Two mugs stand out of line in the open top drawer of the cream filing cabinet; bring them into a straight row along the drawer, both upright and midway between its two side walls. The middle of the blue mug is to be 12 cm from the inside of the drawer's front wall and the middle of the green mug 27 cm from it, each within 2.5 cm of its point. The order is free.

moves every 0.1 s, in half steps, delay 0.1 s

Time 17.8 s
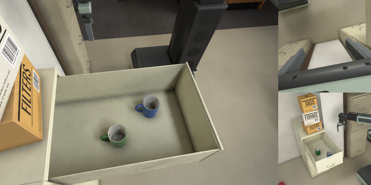C558 R451638421500600500519500402110e468571440

hold
R500496500
R500486500e500486500
R500478500e500478500
R500482500e500482500
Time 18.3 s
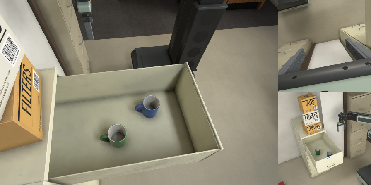C558 R451636421500600500519500402110e468569440

hold
hold
hold
hold
R506500476499496502500
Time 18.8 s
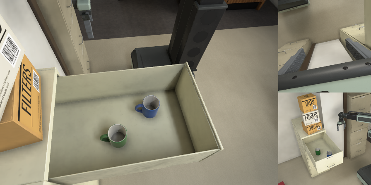C558 R451634421500600500519500402110e468567440

R515500449498494504500
R524500424497490505500
R529498406496488507500
R529498397495488509500
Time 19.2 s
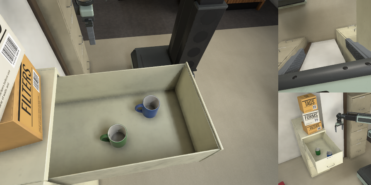C558 R456634406496600498526499403110e473567427

R529498397495486509500
R529498397496486507500
R529498397496486507500
R529498397495486509500
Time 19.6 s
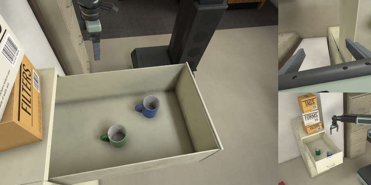C558 R462634385491600496534499406110e479567413

R531496398493486508500
R531496398493488508500
R528496399495488509500
R530496400496486507500
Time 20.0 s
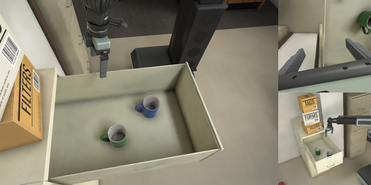C558 R469633360485598491545499411110e489567389

R531496398494486506500
R529494397493486508500
R529494397495486509500
R531494398495486509500
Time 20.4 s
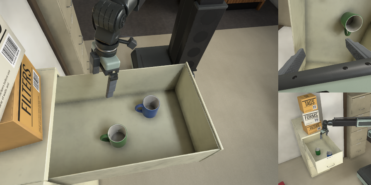C558 R476632340481597487553499415110e495567375

R528494399493488508500
R529494402494488506500
R529494406496488507500
R522494427496490507500
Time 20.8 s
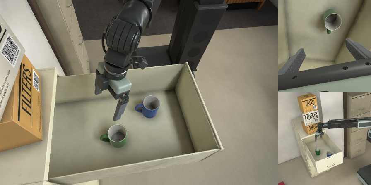C558 R482631318477596482561500421110e503567356

R515496451495492504500
R506496476
hold
hold
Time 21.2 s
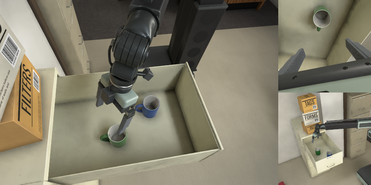C558 R485631308475595479565500424110e507567347

hold
R500500500
R500508500e498508499
R500520500e500520500
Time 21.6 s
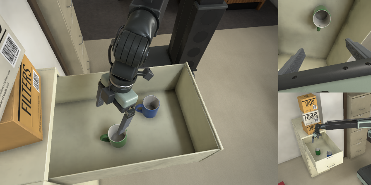C558 R485631308475595479565500424110e507568347

R500534500e500534500
R500544500e497540496
R500554500e494544494
R500556500e493544492
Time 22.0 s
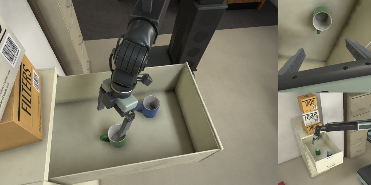C558 R485640308476595479565500424110e507577347

R500556500e496542495
R499554502e497542496
R499552502e500542500
R500554500e499542497
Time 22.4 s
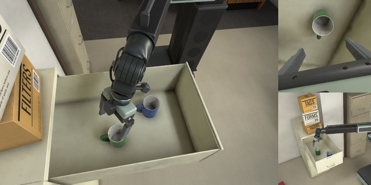C558 R485649308476595480565500424110e506584346

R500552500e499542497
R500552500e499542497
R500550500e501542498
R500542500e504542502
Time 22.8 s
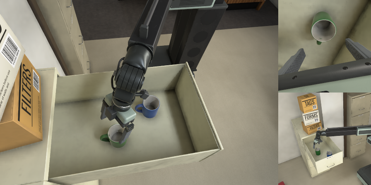C558 R485660308476595480565500424110e506597346

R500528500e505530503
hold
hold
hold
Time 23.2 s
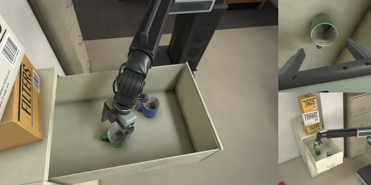C558 R485664308475595479565500424110e507601347

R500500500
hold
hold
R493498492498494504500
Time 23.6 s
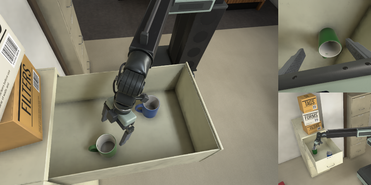C558 R485664308475595479565500424110e507600347

R486494481494490506500
R477488471490486510500
R471484466486480513500
R469482465486480513500
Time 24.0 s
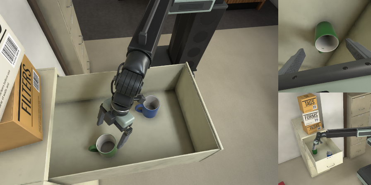C558 R481662303472592471571500430110e506600347

R473482467487482511500
R479484475491484509500
R486488483493490508500
R492492489495496504500
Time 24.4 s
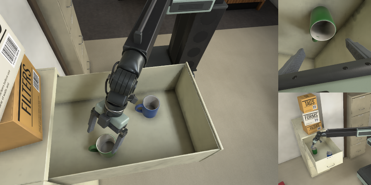C558 R476659297469586460580501440110e502601348

hold
hold
hold
R502502501
R500514500e499514502
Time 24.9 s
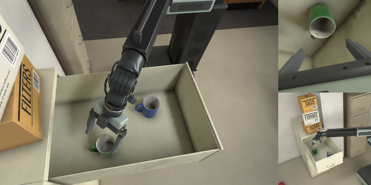C558 R475658296469586459580500441110e502601348

R500530500e497530501
R500544500e496540498
R500552500e496544495
R500558500e493544496
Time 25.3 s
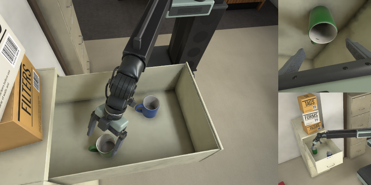C558 R475667296470586459580500441110e502609348

R500554500e495542497
R500552500e498542499
R500552500e497542501
R500552500e497542501
